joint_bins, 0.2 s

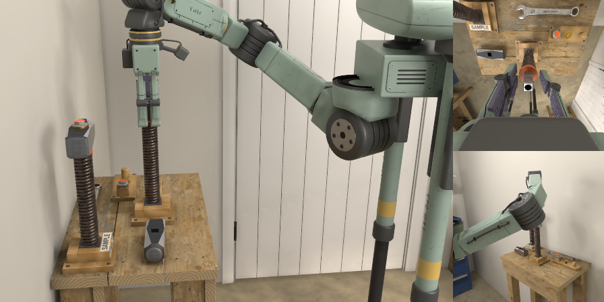R joints 56 111 -65 98 -64 109 -135, 669 -12 230, 0 0 -100, 11 -99 0, 43. Torso joints 599. Base. Camera 538 1085 536, -3 -94 -33, -100 3 0

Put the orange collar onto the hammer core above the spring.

128 128 128 128 128 128 128 107 128 128 128 128
